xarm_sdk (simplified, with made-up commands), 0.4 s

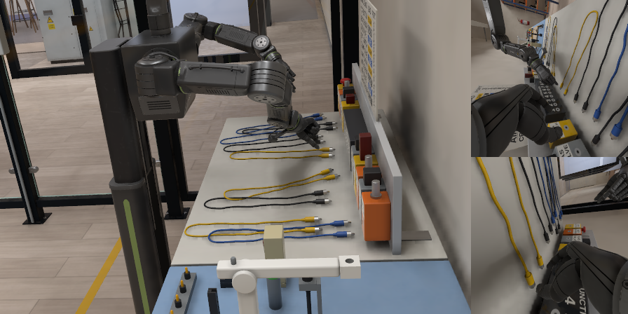R 498 78 53, 64 -1 -77, 5 100 3, 19, tips 13 17 104, 13 61 105, 5 36 62, -8 34 55, -18 33 50. L 425 330 173, 64 -2 -76, 0 100 -3, 19, tips 13 -18 104, 13 -61 105, 5 -37 62, -8 -34 56, -18 -33 50. Base. Camera 476 -1630 721, -13 92 -38, 99 10 -10
right.set_servo_cartesian([497.6, 77.9, 53.3, 177.6, 39.9, 175.4])
right.set_gripper_position(198)
right.move_thumb(12.9, 17.3, 104.1)
right.move_index(12.8, 60.8, 105.2)
right.move_middle(5.1, 36.4, 62.1)
right.move_ring(-8.5, 34.1, 55.5)
right.move_little(-18.0, 32.6, 50.2)
left.set_servo_cartesian([425.1, 329.5, 173.3, -177.7, 40.1, -178.7])
left.set_gripper_position(196)
left.move_thumb(12.6, -17.6, 104.1)
left.move_index(12.8, -60.8, 104.9)
left.move_middle(5.2, -36.7, 62.3)
left.move_ring(-8.3, -33.7, 55.6)
left.move_little(-18.3, -33.1, 50.4)
base.move(0.0, 0.0, 0.0)

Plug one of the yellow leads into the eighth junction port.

right.set_servo_cartesian([497.6, 78.7, 43.4, 177.6, 39.9, 175.6])
right.set_gripper_position(127)
right.move_thumb(12.9, 22.3, 104.1)
right.move_index(12.8, 55.8, 105.2)
right.move_ring(-8.6, 34.5, 55.5)
right.move_little(-18.0, 32.6, 49.6)
left.set_servo_cartesian([424.6, 329.0, 173.9, -177.8, 40.1, -178.7])
left.set_gripper_position(197)
left.move_thumb(12.4, -17.6, 104.1)
left.move_index(12.6, -60.9, 104.8)
left.move_middle(5.3, -36.7, 63.0)
left.move_ring(-8.3, -33.9, 56.1)
left.move_little(-18.1, -33.1, 50.7)
base.move(0.0, -0.1, 0.0)
